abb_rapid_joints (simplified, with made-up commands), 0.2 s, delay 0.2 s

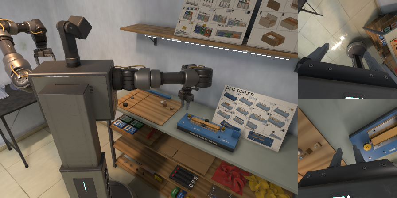R joints 75 93 -88 104 -77 -3 157, 308 -621 108, 0 0 -100, -83 -55 0, 34. L joints 136 37 -134 93 -76 34 136, 534 381 358, 0 0 -100, 0 -100 0, 110. Torso joints 805. Base. Camera -819 -331 864, 86 -2 -52, -3 -100 -1
T_ROB_R: MoveAbsJ [75.0,93.1,-88.4,104.4,-76.7,-2.7,157.5], v10, fine, tool0;
T_ROB_R: g_MoveTo 34.3;
T_ROB_L: MoveAbsJ [135.9,37.2,-134.4,92.9,-75.6,34.2,135.9], v10, fine, tool0;
T_ROB_L: g_MoveTo 110.0;
Set_torso [804.7];
Set_base [0.0,0.0,0.0];

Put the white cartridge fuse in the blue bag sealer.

T_ROB_R: MoveAbsJ [74.1,79.8,-86.9,99.0,-78.1,-4.8,146.9], v300, fine, tool0;
T_ROB_R: g_MoveTo 20.3;
T_ROB_L: MoveAbsJ [135.9,37.2,-134.5,92.8,-75.6,34.3,135.8], v10, fine, tool0;
